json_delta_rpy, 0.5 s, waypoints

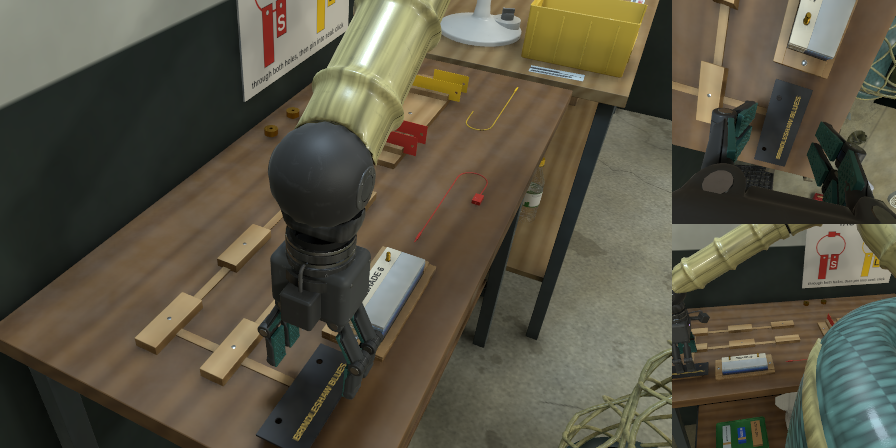R 541 367 66, 0 -1 -100, -100 0 0, 77. Camera 340 752 580, 35 -71 -61, -89 -46 3

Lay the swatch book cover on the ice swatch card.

{"arm": {"position": {"x": 0.8, "y": 12.6, "z": -8.2}, "rotation": {"roll": 0.5, "pitch": -0.1, "yaw": 0.0}}}
